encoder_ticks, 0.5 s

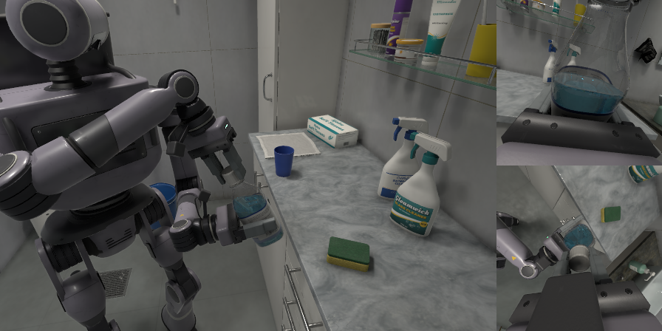R joints 91 -13 -68 74 -111 91 143, 431 169 1088, 28 31 -91, 80 44 40, 36. L joints 12 -1 -35 94 -95 -85 -101, 484 229 973, 60 77 21, 78 -62 4, 73. Torso joints 387. Camera 833 -166 1398, -63 61 -49, 70 71 -3
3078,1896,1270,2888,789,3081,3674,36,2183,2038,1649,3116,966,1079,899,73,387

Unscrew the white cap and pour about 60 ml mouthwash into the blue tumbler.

3124,1912,1217,2893,851,3036,3016,26,2182,2038,1649,3119,966,1081,899,71,387
